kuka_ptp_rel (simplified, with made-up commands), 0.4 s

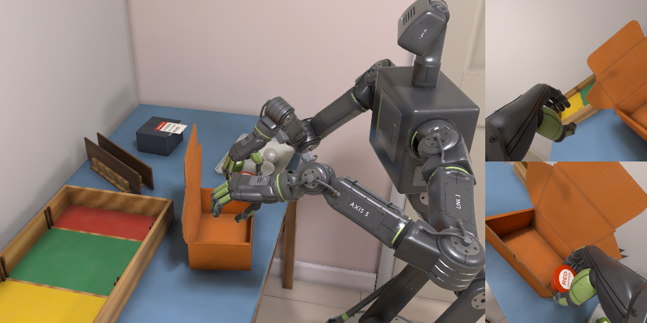R joints 42 15 -39 117 20 -108 40, 475 -65 142, -1 0 -100, 99 12 -1, 54, tips 15 9 124, 21 77 126, 4 79 125, -12 73 122, -28 90 109. L joints 61 74 -49 119 58 -46 34, 534 275 279, 45 -15 -88, -84 27 -47, 32, tips 15 -23 124, 21 -71 125, 4 -71 125, -12 -71 122, -27 -73 109. Torso joints 477. Base. Camera 581 1248 996, -7 -85 -52, -100 8 -1

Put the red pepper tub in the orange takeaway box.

R: PTP_REL {A1 13.36, A2 -6.50, A3 -14.92, A4 -16.06, A5 5.27, A6 8.38, A7 9.92}
R: GRIP(39.9)
L: PTP_REL {A1 0.12, A2 -0.07, A3 0.03, A4 0.05, A5 0.01, A6 -0.19, A7 0.04}
L: GRIP(33.0)
